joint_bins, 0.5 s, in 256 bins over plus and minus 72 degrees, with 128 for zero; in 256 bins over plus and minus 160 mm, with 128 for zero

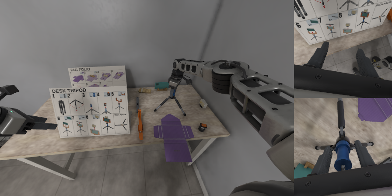R joints 86 26 -111 32 108 -75 141, 606 -330 907, 0 1 -100, -69 73 0, 50. L joints 16 55 1 118 -108 90 -11, 433 305 1012, 40 -32 -86, -62 -78 0, 60. Torso joints 458. Base. Head -14 41. Camera 122 -20 1339, 73 -18 -66, -24 -97 0

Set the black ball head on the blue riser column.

137 133 129 138 126 121 132 116 128 128 128 128 128 128 128 139 128 128 128 128 128 128
